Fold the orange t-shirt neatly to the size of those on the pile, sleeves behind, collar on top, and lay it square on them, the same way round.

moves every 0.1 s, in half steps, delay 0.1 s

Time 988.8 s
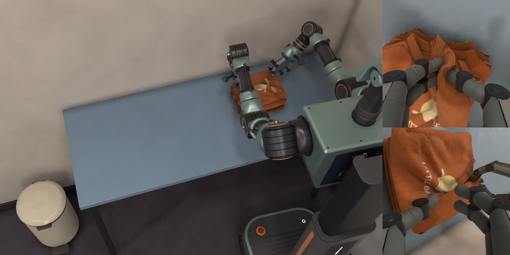C556 R592862567443575466427435478018t500482645i512518646m488517647e654822511 L555877557512599499455506589002t500507642i512490645m488488645e562835481

R470516467495496506500t500504499i500497499m500496499
R475514470496496505500t500511496i500492497m500491497
R477512474498498503500t500502499i500498499m500497499
R484508482t500506497i500494498m500494498
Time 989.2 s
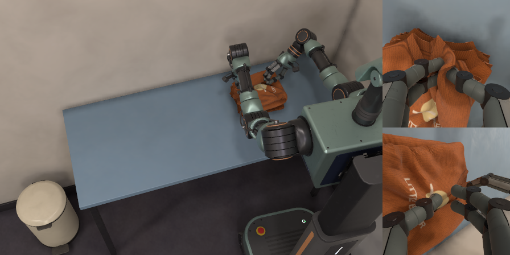C556 R586866560442571461430432479007t500488644i512513645m488512646e651825508 L555877557512599499455506589002t500507642i512490645m488488645e562835481

R490506487499500502500t500495503i500502502m500504502
R496502492
hold
hold
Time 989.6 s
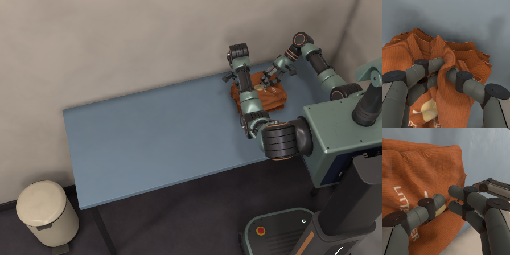C556 R583867557441570460431431480006t500488645i512511646m488511646e649825506 L555877557512599499455506589002t500507642i512490645m488488645e562835481

Rt500499500
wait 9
R500498497
R493502499
R486506502
R478510503
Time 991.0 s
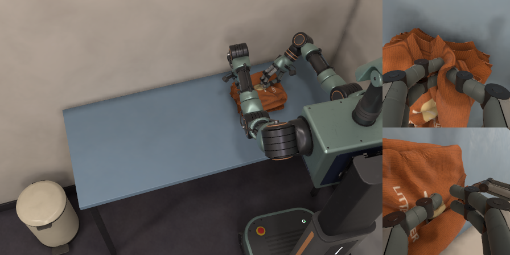C556 R583868557441570460431431480010t500486646i512512647m488513647e649825507 L555877557512599499455506589002t500507642i512490645m488488645e562835481

R475514503
R478516503
R484518501
R492516497
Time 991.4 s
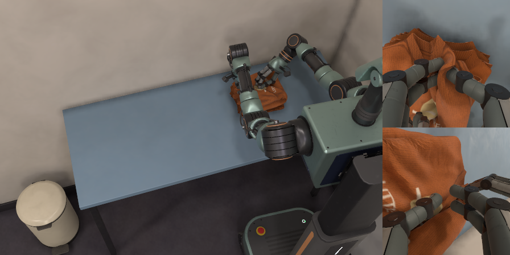C556 R577871558441570460431431480010t500486646i512512647m488513647e647819510 L555877557512599499455506589002t500507642i512490645m488488645e562835481

R499514492
R501510488
R505508484
R506504482
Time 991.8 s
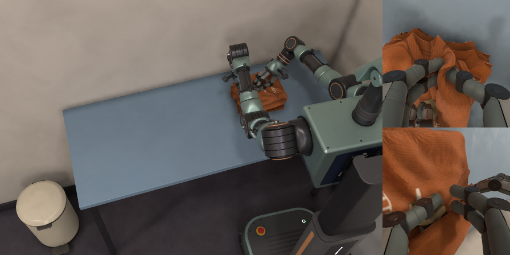C556 R576875558441570460431431480010t500486646i512512647m488513647e647819511 L555877557512599499455506589002t500507642i512490645m488488645e562835481

R505504481
R504502485
R502500491
hold
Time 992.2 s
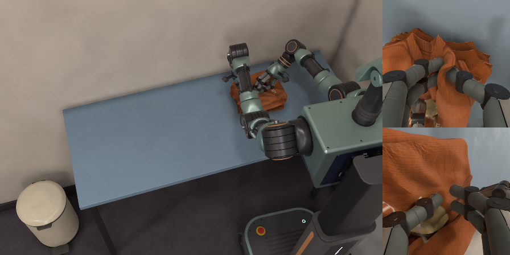C556 R577876555441570461431431480010t500486645i512512647m488513647e647823507 L555877557512599499455506589002t500507642i512490645m488488645e562835481

R502498497
R502498497
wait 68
R502500494
R503502492
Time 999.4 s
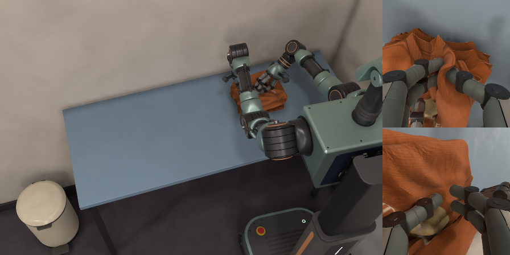C556 R577876555441570460431431480010t500486645i512512647m488513647e647824506 L555877557512599499455506589002t500507642i512490645m488488645e562835481

R503504492
R503504492
R503504492
hold
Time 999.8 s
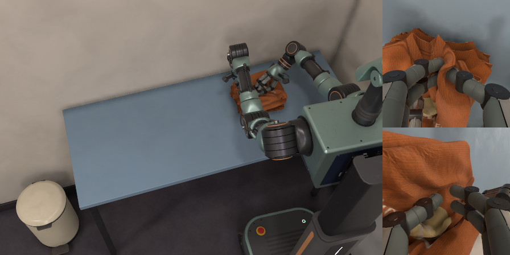C556 R577877554441570461431431480009t500486645i512512647m488513647e647825506 L555877557512599499455506589002t500507642i512490645m488488645e562835481

R501500496
hold
hold
Rt500498501
hold
hold
Rt500498501
hold
hold
Rt500497501
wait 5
Rt500497501
hold
L499496502
L499496504
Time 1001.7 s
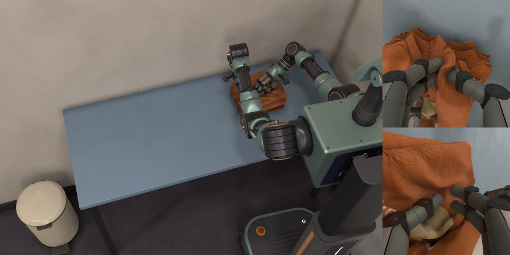C556 R577878554441570461431431479009t500487645i512512647m488513647e647825505 L555877557512599499455506589002t500507642i512490645m488488645e562835481

L498494509
L497494510
Rt500496501 L496494515
L496496515
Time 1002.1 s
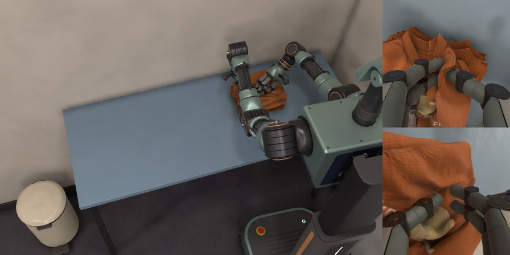C556 R577878554441570461431431479009t500487645i512512647m488513647e647825505 L554876559512599499455506589002t500507642i512490645m488488645e561833483

L496494515
L496496515
L498496516
L497498513
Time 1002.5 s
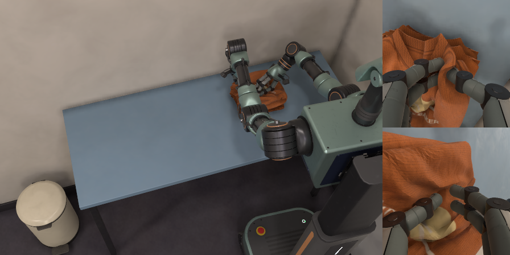C556 R577878554441570461431431479010t500486645i512512647m488513647e647825505 L553875563512599499455506589002t500507642i512490645m488488645e560830486

L497498510
L498498506
hold
hold
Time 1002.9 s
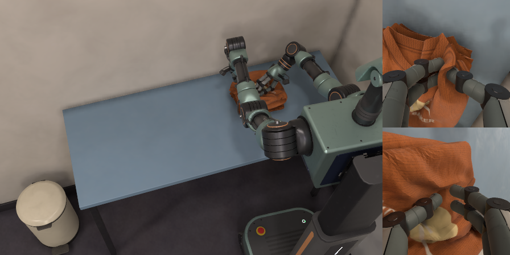C556 R577878554441570461431431479010t500486645i512512647m488513647e647825505 L552876566512599499455506589002t500507642i512490645m488488645e559827488

hold
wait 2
R502494497
R505490496
R505484496
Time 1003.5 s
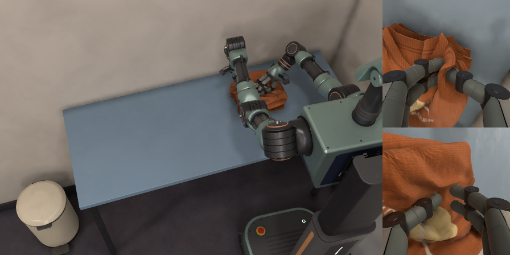C556 R578877553441570461431431479011t500485646i512512647m488513647e647825505 L552876566512599499455506589002t500507642i512490645m488488645e559827488

R506478499
R506472502502498501500t500500501
R506468502503498502500t500502500
R504466505505498504500t500503499
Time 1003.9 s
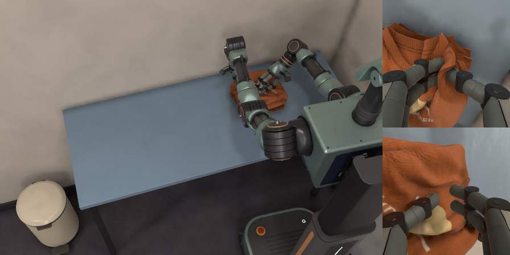C556 R579873554441570461431431479012t500483647i512512647m488513647e647826505 L552876566512599499455506589002t500507642i512490645m488488645e559827488

R502468507506498505500 L502498494
R501468516512498507500 L503498492
R499470524517500508500 L503498492
R495476529520500510500 L503498490
